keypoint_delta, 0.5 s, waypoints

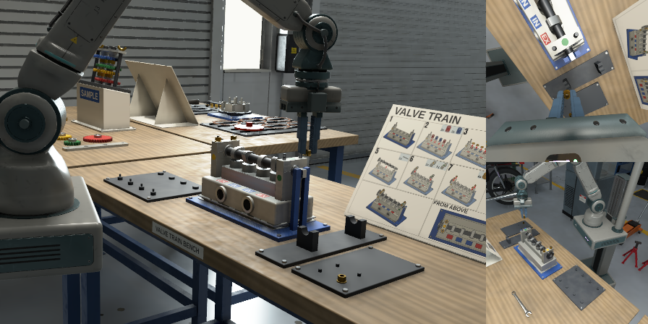R 138 220 1183, 0 100 0, 97 0 25, 12. Base. Camera 1244, 1 21 98, 100 -4 0

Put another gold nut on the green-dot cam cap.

R475484558520499489474499511
